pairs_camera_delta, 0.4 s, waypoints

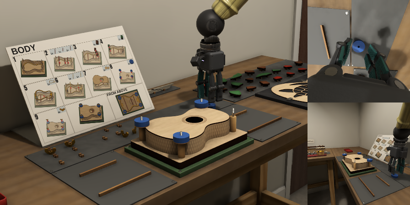R 182 -27 1583, 3 94 33, -48 -28 83, 48. Base. Camera 1437, -4 -94 -33

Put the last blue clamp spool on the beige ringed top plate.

position x=+0 y=+23 z=+8 | base forward=+0 left=+0 turn_left=+0.0
